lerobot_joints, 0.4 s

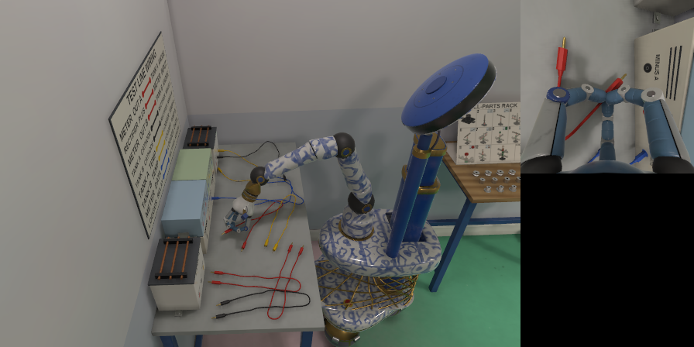R joints -15 15 -5 97 18 37 31, 610 152 44, 48 27 -84, 78 -56 27, 1, tips 0 -10 132, 5 2 130, -7 5 133. Torso joints 289. Base. Camera 474 1165 1134, 1 -78 -63, -100 1 -3
{"j1.pos": -14.9, "j2.pos": 15.5, "j3.pos": -4.5, "j4.pos": 96.9, "j5.pos": 18.5, "j6.pos": 37.2, "j7.pos": 30.6, "grip.pos": 0, "thumb_x.pos": 0.0, "thumb_y.pos": -10.3, "thumb_z.pos": 132.2, "index_x.pos": 5.4, "index_y.pos": 2.3, "index_z.pos": 129.8, "middle_x.pos": -7.3, "middle_y.pos": 5.0, "middle_z.pos": 133.0, "t1.pos": 288.5, "forward.pos": 0.0, "left.pos": 0.0, "turn_left.pos": 0.0}

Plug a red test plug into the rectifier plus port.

{"j1.pos": -26.4, "j2.pos": 10.8, "j3.pos": -16.0, "j4.pos": 103.9, "j5.pos": -0.4, "j6.pos": 28.9, "j7.pos": 65.8, "grip.pos": 0, "thumb_x.pos": 0.0, "thumb_y.pos": -1.6, "thumb_z.pos": 126.9, "index_x.pos": -3.0, "index_y.pos": -1.7, "index_z.pos": 123.9, "middle_x.pos": 5.3, "middle_y.pos": -3.0, "middle_z.pos": 122.7, "t1.pos": 288.5, "forward.pos": -0.2, "left.pos": -0.1, "turn_left.pos": 0.0}
